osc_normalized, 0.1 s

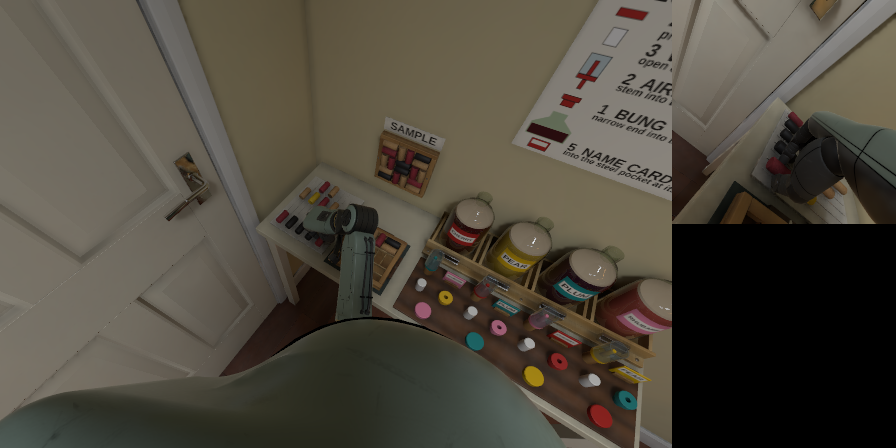R 535 247 29, 18 2 -98, 22 97 6, 6, tips 19 38 149, 21 74 150, 8 52 86, -13 48 75. Base. Head 21 55. Camera 97 26 802, 54 21 -82, 36 -93 0

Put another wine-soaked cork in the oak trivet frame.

[0.001, 0.000, 0.024, 0.000, 0.000, 0.000, 1.00, 0.000, 0.000, 0.000, 0.000, 0.000, 0.000, 0.000, 0.000, 0.000, 0.000, 0.000, 0.000, 0.000, 0.000, 0.000, 0.000, 0.000]
